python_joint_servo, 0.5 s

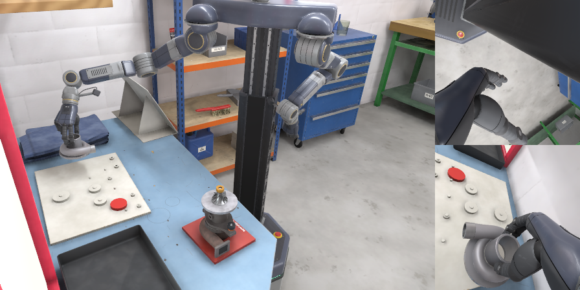R joints 91 62 -70 43 93 -70 -77, 369 -646 158, 2 0 -100, 96 29 2, 47, tips 15 15 124, 24 77 125, 5 78 125, -10 42 56, -22 42 51. L joints -17 -63 -17 120 0 -103 0, -148 184 150, -91 39 -14, -2 29 96, 96, tips 15 12 123, 21 -106 124, 4 -106 125, -13 -107 122, -28 -104 102. Torso joints 675. Base. Camera 1377 268 869, -83 -25 -50, -31 95 3
right.servo_j([1.584, 1.081, -1.214, 0.753, 1.630, -1.215, -1.337])
right.gripper.move(0.047)
right.move_thumb(0.015, 0.015, 0.124)
right.move_index(0.024, 0.077, 0.125)
right.move_middle(0.005, 0.078, 0.125)
right.move_ring(-0.010, 0.042, 0.056)
right.move_little(-0.022, 0.042, 0.051)
left.servo_j([-0.299, -1.092, -0.297, 2.090, -0.007, -1.798, 0.002])
left.gripper.move(0.096)
left.move_thumb(0.015, 0.012, 0.123)
left.move_index(0.021, -0.106, 0.124)
left.move_middle(0.004, -0.106, 0.125)
left.move_ring(-0.013, -0.107, 0.122)
left.move_little(-0.028, -0.104, 0.102)
torso.move(0.675)
base.move(0.000, 0.000, 0.000)

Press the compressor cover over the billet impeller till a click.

right.servo_j([1.590, 1.090, -1.212, 0.769, 1.632, -1.227, -1.321])
right.gripper.move(0.033)
right.move_thumb(0.018, 0.055, 0.111)
right.move_index(0.022, 0.056, 0.120)
right.move_middle(0.005, 0.057, 0.119)
right.move_ring(-0.011, 0.044, 0.055)
right.move_little(-0.021, 0.042, 0.051)
left.servo_j([-0.300, -1.090, -0.295, 2.085, -0.005, -1.794, 0.001])
torso.move(0.679)
